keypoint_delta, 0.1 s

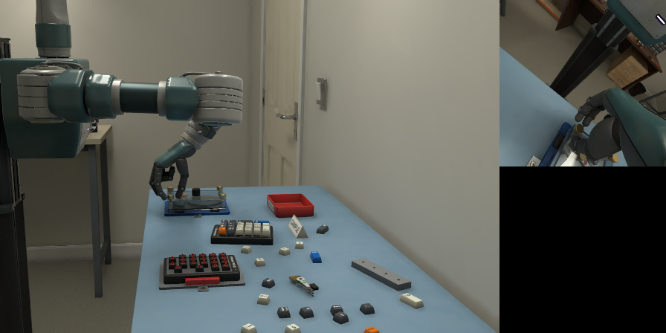R -198 342 1336, 0 100 0, -97 0 -24, 22, tips 15 28 125, 24 65 125, 6 65 125, -10 40 66, -21 39 60. Base. Camera 1246, 0 20 98, 100 -1 0

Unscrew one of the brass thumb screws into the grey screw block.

R499500499501500481500500518t500500500i500501500m500500500r500500499l500500500 B500500500
